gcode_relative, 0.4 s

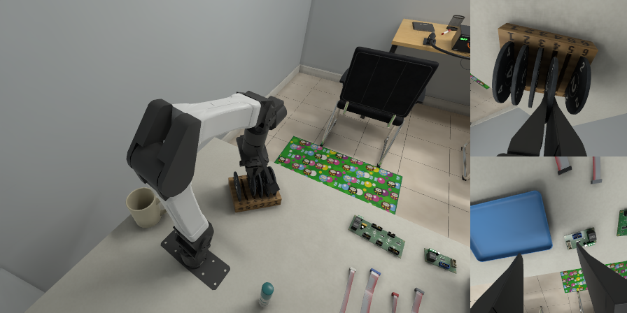R 398 -297 114, -3 0 -100, -6 100 0, 75. L 313 288 99, 18 20 -96, -74 67 0, 4. Camera -95 49 648, 57 42 -70, 60 -80 0

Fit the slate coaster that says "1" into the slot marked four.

T2 G91 G1 X-0.4 Y0.2 Z-19.5 A0.0 B-0.3 C-0.3 S0.0
